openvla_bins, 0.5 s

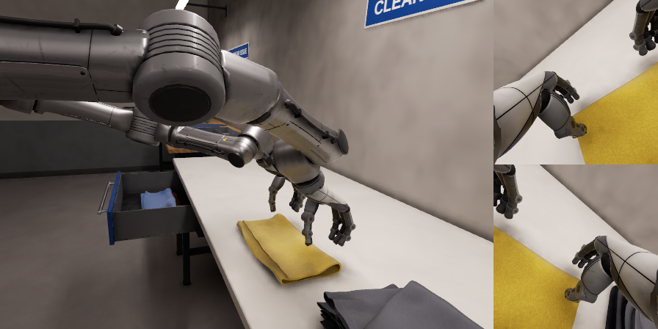R 179 174 713, -8 97 22, 94 0 35, 55, tips 13 15 134, 24 86 135, 6 87 135, -12 87 132. L 114 127 890, -8 97 22, -94 0 -34, 56, tips 13 -15 134, 25 -87 135, 7 -87 135, -12 -88 132. Base. Camera 1227, 3 -97 -24

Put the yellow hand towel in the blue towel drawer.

128 157 135 127 127 133 141 128 128 128 128 128 128 128 128 128 128 128 128 128 157 134 127 127 132 142 128 128 128 128 128 128 128 128 128 128 128 128 128 128 128
